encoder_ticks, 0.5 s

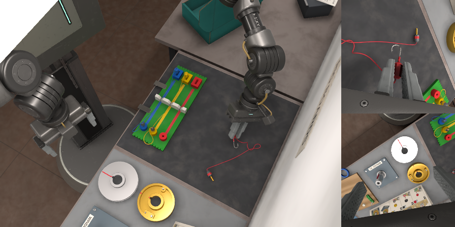R joints 118 17 -96 131 -73 22 -153, 372 -104 394, 0 0 -100, 0 100 0, 110. L joints 68 47 -88 76 -52 12 -87, 583 302 121, 14 -49 -86, -44 -81 39, 13. Torso joints 867. Base. Camera 799 -107 1166, -36 26 -90, 66 75 -5
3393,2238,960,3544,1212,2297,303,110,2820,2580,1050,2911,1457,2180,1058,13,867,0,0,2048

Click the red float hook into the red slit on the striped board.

3395,2239,961,3544,1212,2299,303,110,2902,2573,911,2918,1203,2336,1357,0,866,0,0,2048
